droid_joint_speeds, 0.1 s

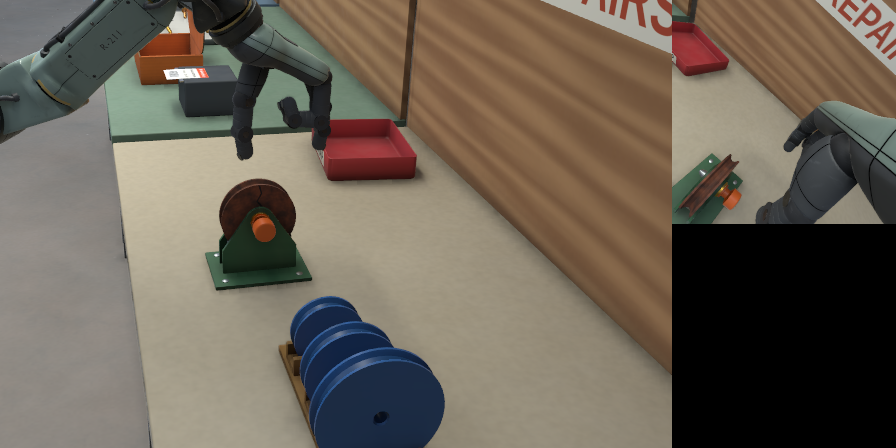R joints 51 33 99 22 -100 -27, 538 -425 215, 0 0 -100, 97 -24 0, 56, tips 20 4 149, 20 104 150, 8 53 90, -13 48 80. Torso joints 747. Base. Camera -52 -1249 589, 57 69 -43, 78 -62 4

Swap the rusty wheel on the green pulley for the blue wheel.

[-0.01, -0.34, 0.19, -0.31, 0.29, 0.23, 0.64, 0.000, 0.027, 0.001, 0.000, -0.033, 0.000, 0.000, 0.000, 0.000, 0.000, 0.000, 0.000, 0.000, 0.000, 0.000, 0.00]
